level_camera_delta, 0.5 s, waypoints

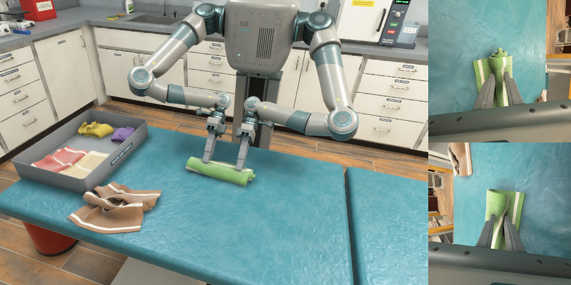R -13 695 897, -23 69 -68, 21 72 66, 22. L 118 694 852, -23 70 -68, -22 -72 -66, 24. Base. Camera 724, 1 56 83, 100 -3 0

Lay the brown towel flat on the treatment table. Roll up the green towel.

R503489510520500494500 L503490510520500494500 B500500500
